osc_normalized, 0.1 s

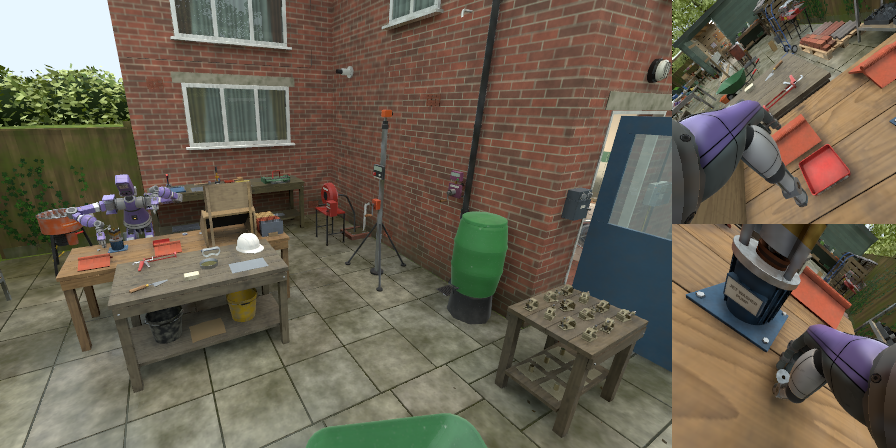R 426 -242 779, 0 0 -100, 100 9 0, 22, tips 14 28 124, 23 64 125, 6 67 126, -10 43 56. L 499 253 1097, 0 0 -100, -100 0 0, 72, tips 15 12 123, 15 -106 124, 6 -44 74, -10 -40 66. Base. Camera 4046 599 2097, -86 39 -34, 41 91 1

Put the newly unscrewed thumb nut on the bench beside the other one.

[0.040, 0.006, 0.099, -0.007, 0.002, -0.115, 0.52, 0.000, 0.000, 0.000, 0.000, 0.000, 0.000, 0.000, 0.000, 0.000, 0.000, 0.000, 0.000, 0.000, 0.000, 0.000, 0.000, 0.000, 0.000, -0.50, 0.000, 0.000, 0.000, 0.000, 0.000, 0.000, 0.000, 0.000, 0.000, 0.000, 0.000, 0.000, 0.000, 0.000, 0.000]
